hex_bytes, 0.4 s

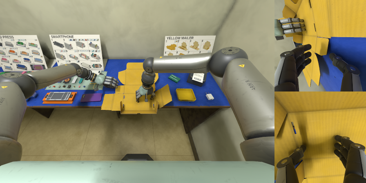R 56 621 420, -3 100 6, -100 -3 -2, 79, tips 0 -50 145, 23 48 147, 0 47 147, -23 48 147. L -178 596 519, 82 57 -1, -55 80 24, 50, tips 0 35 145, 23 -33 147, 0 -33 147, -23 -33 147. Base. Head 0 52. Camera 643, 0 79 61, 100 0 0

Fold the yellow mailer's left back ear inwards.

8008008008008008005F18007FF7EA8008087F28008008008008008007EC6AB9318047FE8249A5800800800800800800800800800800800800800800800800800
